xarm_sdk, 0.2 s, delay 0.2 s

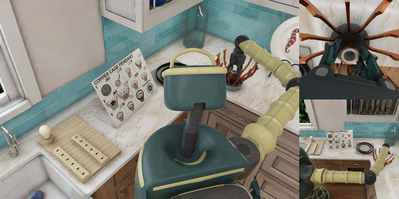R 818 -637 95, 1 0 -100, -92 -39 0, 55. Base. Camera -445 258 1143, 72 -19 -66, -24 -97 1
arm.set_servo_cartesian([818.0, -636.7, 94.8, -179.8, -0.4, -67.0])
arm.set_gripper_position(420)
base.move(0.0, 0.0, 0.0)

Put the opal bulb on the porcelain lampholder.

arm.set_servo_cartesian([816.7, -636.3, 100.8, -179.8, -0.3, -66.5])
arm.set_gripper_position(439)
base.move(0.0, 0.1, 0.0)
